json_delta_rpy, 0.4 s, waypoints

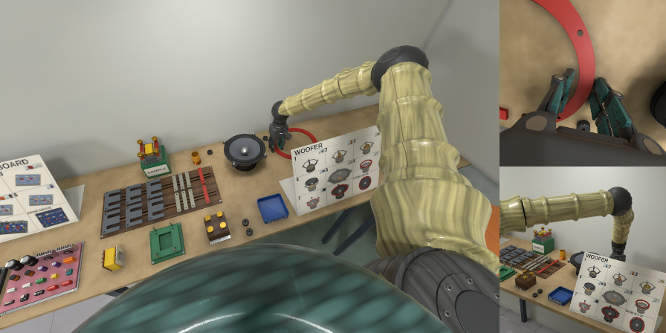R 815 -415 18, 0 0 -100, -2 100 0, 39. Base. Head -19 52. Camera 121 -26 845, 58 -20 -79, -33 -94 0

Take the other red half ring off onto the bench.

{"arm": {"position": {"x": 0.3, "y": -0.7, "z": 9.2}, "grip": 0.36}}
